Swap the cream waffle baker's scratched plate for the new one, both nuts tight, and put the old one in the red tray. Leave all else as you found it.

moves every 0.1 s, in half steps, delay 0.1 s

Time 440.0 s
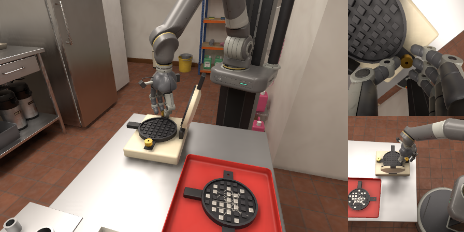C531 R490604434500600505486495599022t500478675i530517677m500523678r470517677e549470478

R494502498502612501500m500490497r500499500
R490502500502612501500t500504499i500499500
R490502503502612501500e502508484
R492502507502612501500t500502500
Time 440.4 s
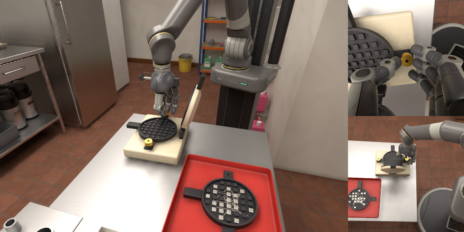C531 R490604433503600504558495582021t500479675i530517677m500523678r470516677e551472473

R494504508500582500500t500502500m500495499
R497504508500536500500t500501500i500501500m500501500r500501500
R497504508503508500500t500499500i500503500m500502500r500502500
Rt500498499i500504500m500503499r500504500
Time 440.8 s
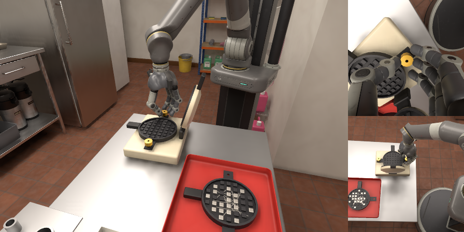C531 R489604434504600503584495554025t500477675i530518677m500525679r470517677e552472472

Rt500497499i500505500m500503499r500505500
Rt500495500i500507501m500504500r500508501
Rt500494501i500506501m500502500
Rt500494501i500505501r500505501
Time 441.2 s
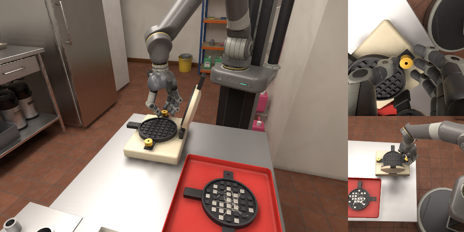C531 R489604434504600503584494555031t500473675i530524677m500528678r470524678e552472472

R501496498500470500500t500494501m500499500
R501490498500424500500t500494501r500502500
R502490497498396499500t500494501
R501496498498390499500t500499501i500501500
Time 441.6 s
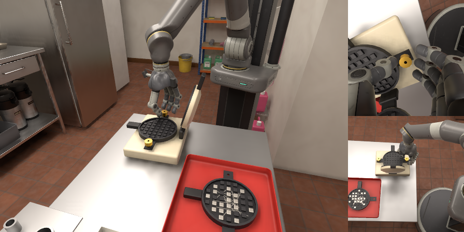C531 R490602434503600505548495588035t500468676i530527678m500527678r470527678e551471474

R500500500500392500500t500502500
R502500501500392500500
R502498501500392500500
R499498502498392499500
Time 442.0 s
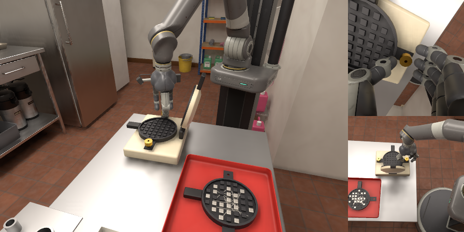C531 R490602434498600505466495594034t500470676i530527678m500527678r470527678e550470478

R500500500498392499500
R500500500500394500500e489494527
R500498500500398500500
R499500502500400500500
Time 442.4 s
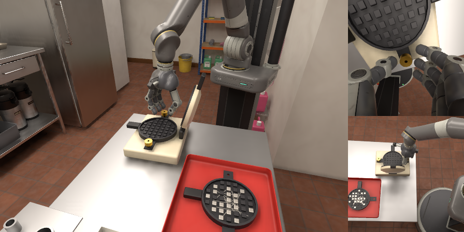C531 R490602434495600502405495530034t500470676i530527678m500527678r470527678e548469484

R502502501500400500500
R502500501498402499500
R500498500498402499500
R500500500500404500500
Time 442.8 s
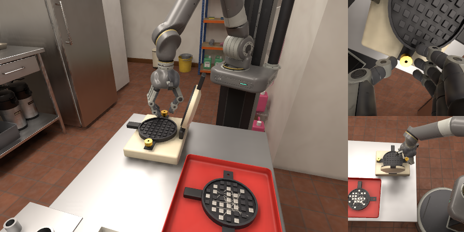C531 R490602434495600498407495464034t500470676i530527678m500527678r470527678e546468488

R500500500500406500500
R499500502501406498500
R499500502501406498500
R500500500498404499500
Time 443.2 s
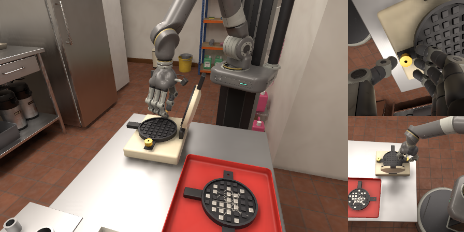C531 R490602434498600496455496411034t500470676i530527678m500527678r470527678e542469492

R500500500498402499500e473508525
R497500500500402500500
R497500500500402500500
R500500500500400500500
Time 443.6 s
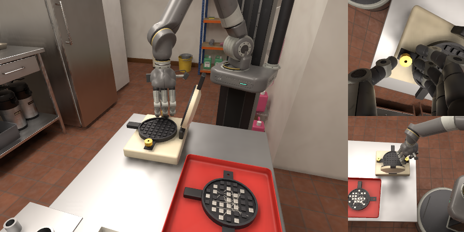C531 R490602434502600495530495405034t500470676i530527678m500527678r470527678e536471497

R500500500500398500500
R500500500500398500500
R500500497500398500500
R501502498501396498500e467518520
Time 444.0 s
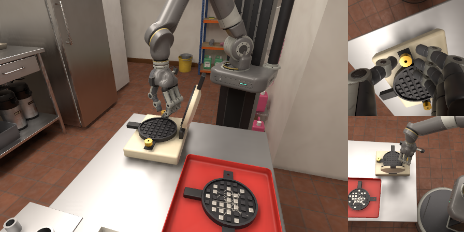C531 R490602434504600498589495455034t500470676i530527678m500527678r470527678e531473501

R500500500501394498500
R499500502498394499500
R501506498498392499500
R498512499500396500500t500503500i500497500m500497500r500497500
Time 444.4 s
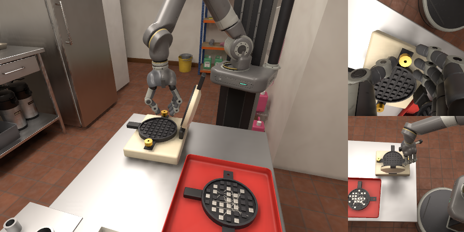C531 R490603434505600502589494545034t500470676i530527678m500527678r470527678e524477505

R497510498500434500500t500505500i500495500m500495500r500495500
R500504497500478500500m500495500
Rt500504500i500495500m500495500r500495500
R502500497500500500500t500501500i500500499m500499500r500500499
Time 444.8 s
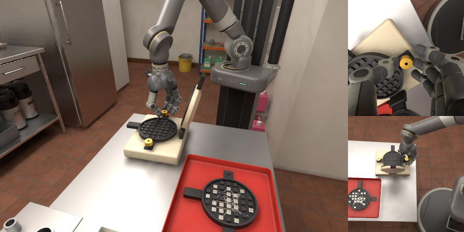C531 R489604434504600504579494561025t500475675i530522678m500524678r470522678e522479505

Rt500503499i500500499m500498499r500500499
Rt500505498i500499499m500496498r500499499
hold
Rt500506499i500497500m500495499r500497500
Rt500505499
hold
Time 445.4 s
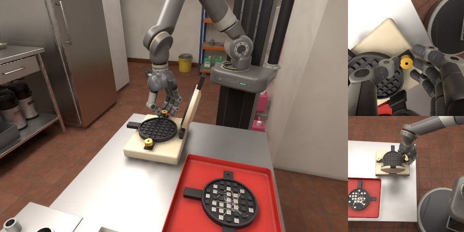C531 R489604434504600503578495562023t500477675i530520677m500524678r470520677e522479505

R503500500500506500500t500506498i500498500m500493498r500499500
R500500500500544500500r500499500
R500500500500586500500
R500500500500604500500r500499500
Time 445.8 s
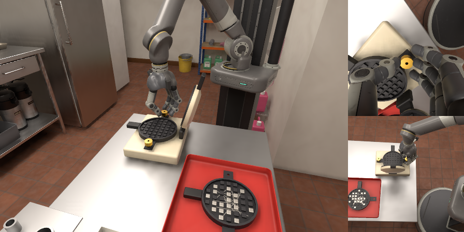C531 R489604434505600501597494523023t500477675i530518677m500524678r470519677e524478504

R500500503500606500500
R500500503500606500500
R502500501500606500500
R502500501502606501500
